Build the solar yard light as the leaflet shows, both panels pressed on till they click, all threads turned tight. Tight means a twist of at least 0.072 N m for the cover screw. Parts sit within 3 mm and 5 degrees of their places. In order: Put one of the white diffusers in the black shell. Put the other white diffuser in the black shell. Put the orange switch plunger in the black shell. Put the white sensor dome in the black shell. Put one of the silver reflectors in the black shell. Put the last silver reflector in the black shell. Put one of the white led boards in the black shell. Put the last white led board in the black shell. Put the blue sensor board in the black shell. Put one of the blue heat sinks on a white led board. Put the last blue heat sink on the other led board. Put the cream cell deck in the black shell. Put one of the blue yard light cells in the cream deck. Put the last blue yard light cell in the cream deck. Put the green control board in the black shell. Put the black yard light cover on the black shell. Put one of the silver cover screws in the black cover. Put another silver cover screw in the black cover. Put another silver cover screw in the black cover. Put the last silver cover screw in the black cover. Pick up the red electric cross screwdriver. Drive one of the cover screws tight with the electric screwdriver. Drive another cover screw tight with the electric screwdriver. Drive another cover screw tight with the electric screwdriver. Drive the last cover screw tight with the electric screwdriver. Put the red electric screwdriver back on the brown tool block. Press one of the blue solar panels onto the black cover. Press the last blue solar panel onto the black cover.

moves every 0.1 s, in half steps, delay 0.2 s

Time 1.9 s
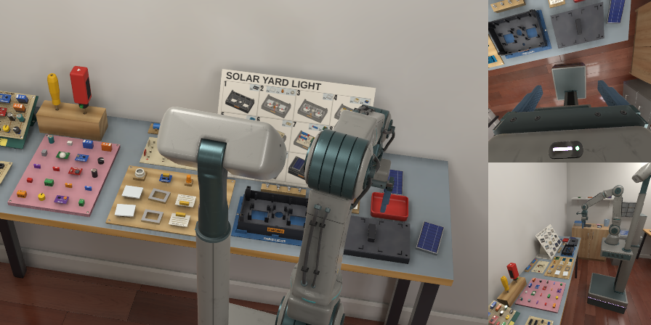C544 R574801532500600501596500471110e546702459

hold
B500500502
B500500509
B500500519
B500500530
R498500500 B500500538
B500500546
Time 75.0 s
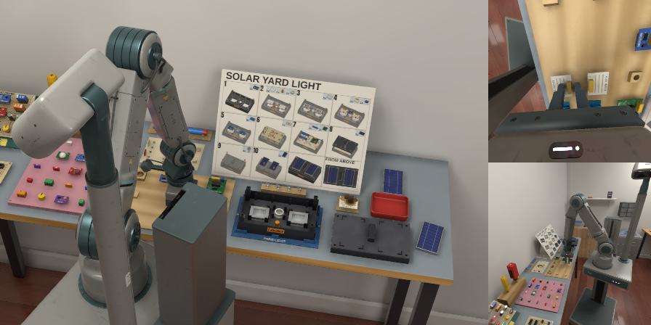C544 R471863578500600500518500598020e453720559

hold
R500500500502500500480
hold
hold
hold
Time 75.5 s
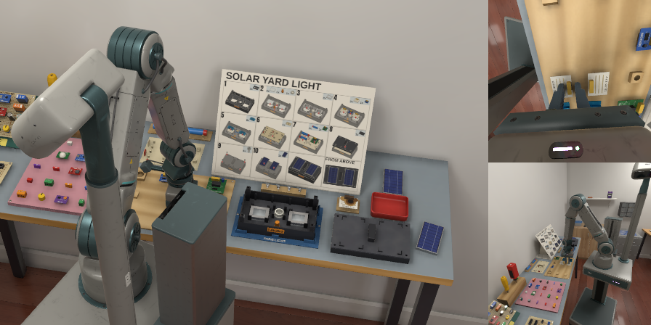C544 R471863578500600500518500598007e454720558

R500496500
R500484500
R500466500
R502440500
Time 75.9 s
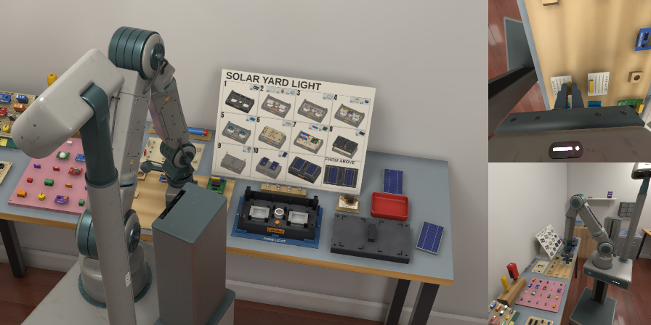C544 R471862578500600501518499598007e453719557

R510422500
R538426503
R570444508
R596470511
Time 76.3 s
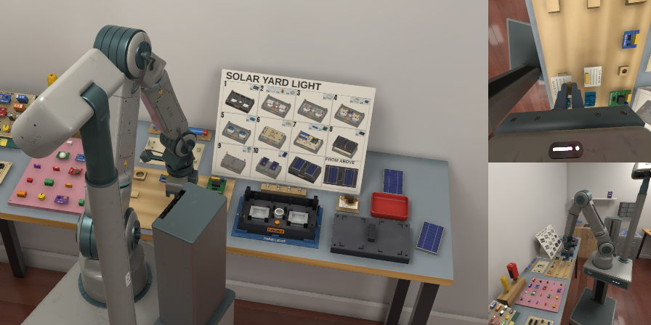C544 R473849578500600501518499598007e446711546

R606490510
R606500510
R607502512e549526532
R607500512e549528532
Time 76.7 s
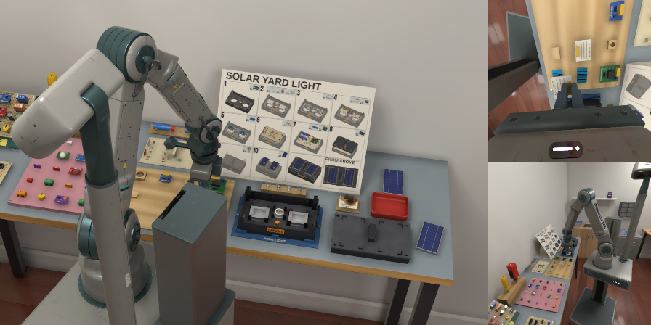C544 R493844580500600500518500598007e455713548

R607502512e553532528
R598516509
R582534507
R550546506500498500500
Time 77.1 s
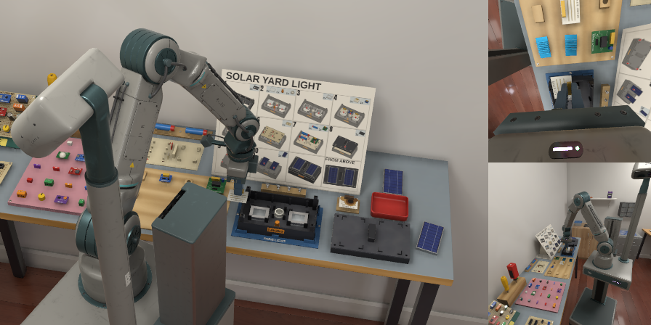C544 R517845583500600500518500598007e466720554

R524550503
R506542500
R502528500
R500512500
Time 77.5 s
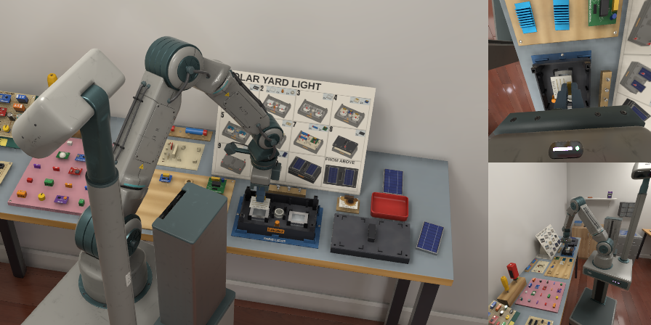C544 R524855583500600500517500599007e475727559

hold
R498500500
hold
hold
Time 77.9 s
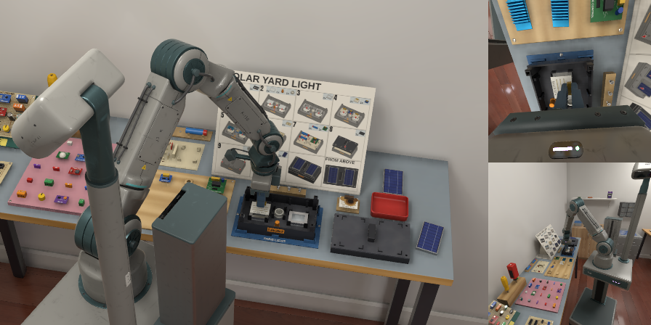C544 R524856583500600500517500599007e475728559

R498504500
R496508502500502500500
R496510502
R498510502
R500510500
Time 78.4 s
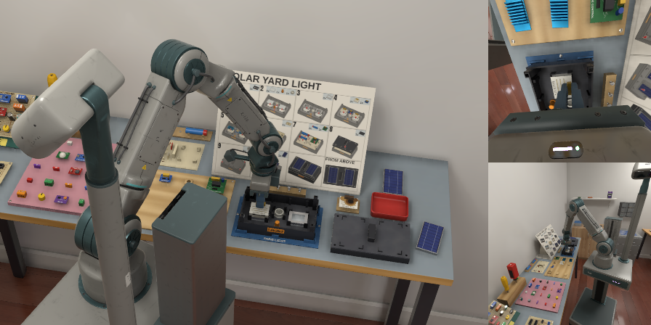C544 R524858584500600500518500598007e476729560

R500512500
R500512500
R500508500
hold
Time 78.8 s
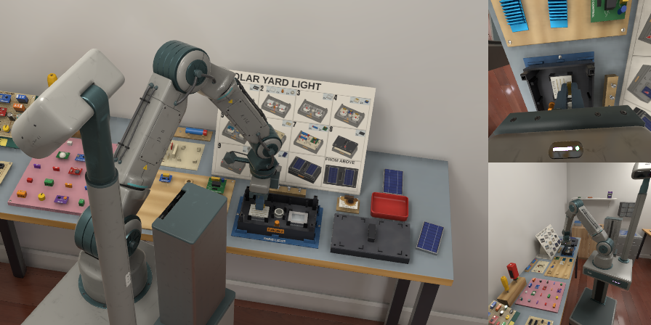C544 R524860584500600500518500598007e477730561

hold
R500502500500500500510
R500502500500500500509
hold
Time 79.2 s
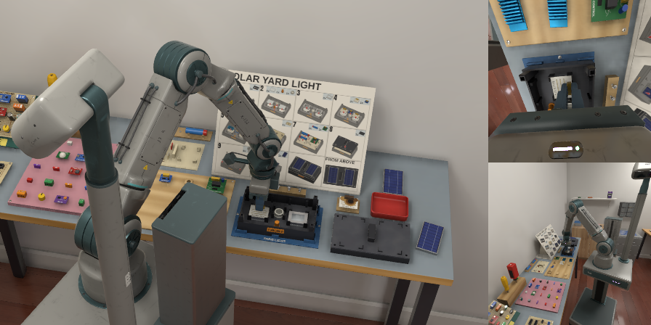C544 R524860584500600500518500598017e477730561

hold
R500498500
R500482498
R498460500
R488432500
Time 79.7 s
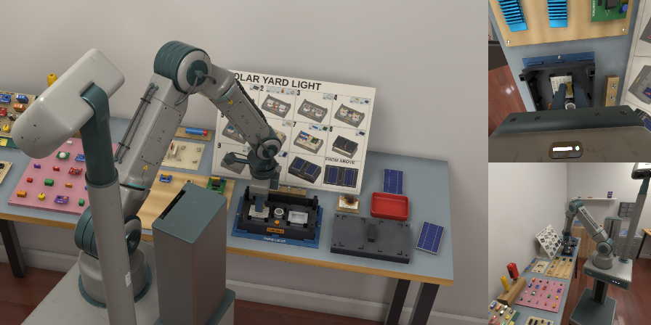C544 R524858584500600500518500598016e476729560

R468420503500500500504
R434438506
R404468509
R388488510e430472488
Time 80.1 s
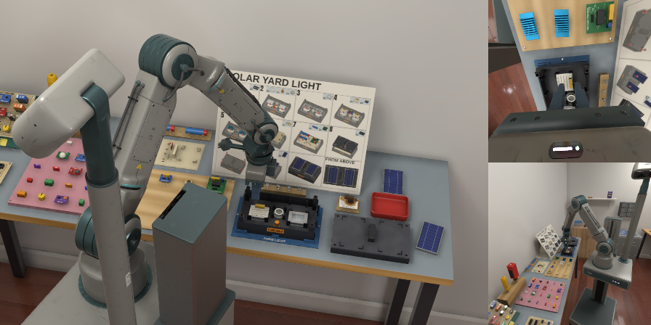C544 R517845584500600501518499598020e467720554

R386496510
R384500510
R388504510
R394514508
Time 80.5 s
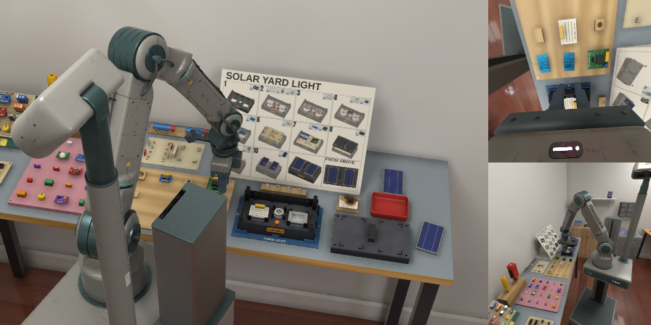C544 R493844587500600500518500598020e453715551

R406526507
R438542506498498500500
R468552503
R490546502
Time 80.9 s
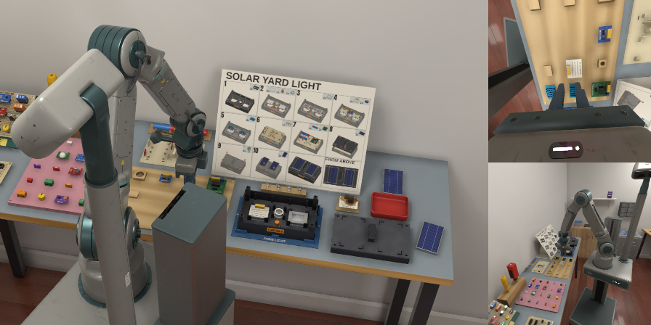C544 R474849588501600500517500598020e445715553

R498530500
hold
hold
R498500500
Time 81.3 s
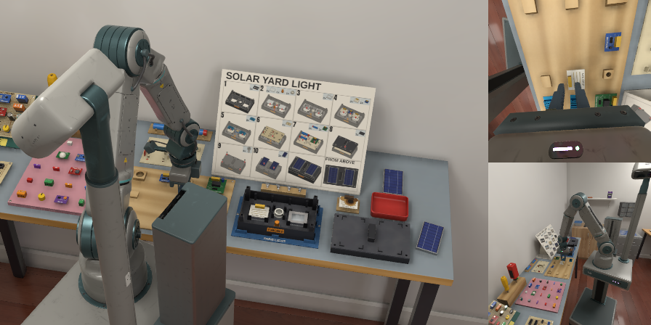C544 R473856588500600500517500599020e447718558

hold
R500504500
R500512502
R498524502
R498530502
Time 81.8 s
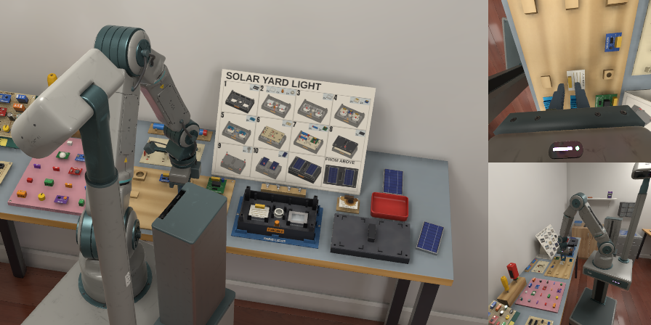C544 R473856588500600500517500599020e447719559

R500528502
R500520500502500502500
R500510500
hold
